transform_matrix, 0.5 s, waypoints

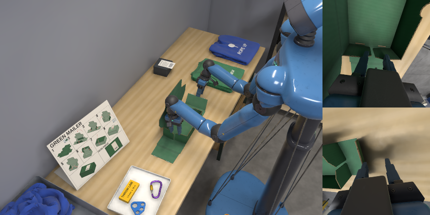R 524 -290 851, 10 20 -97, 0 -98 -21, 47. L 516 98 864, -15 1 -99, -99 0 15, 41. Base. Camera 38 1212 2230, 33 -64 -70, -89 -47 1
right matrix: 0.995 0.000 0.098 0.524 -0.021 -0.979 0.204 -0.290 0.096 -0.205 -0.974 0.851; gripper: 0.047
left matrix: 0.001 -0.988 -0.153 0.516 -1.000 -0.002 0.007 0.098 -0.007 0.153 -0.988 0.864; gripper: 0.041
base: 0.000 0.000 0.000

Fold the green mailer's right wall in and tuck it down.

right matrix: 0.931 -0.006 0.364 0.532 -0.243 -0.754 0.611 -0.224 0.270 -0.657 -0.703 0.862; gripper: 0.074
left matrix: -0.002 -0.988 -0.151 0.517 -1.000 0.001 0.005 0.099 -0.004 0.151 -0.988 0.851; gripper: 0.043
base: 0.000 0.000 0.001
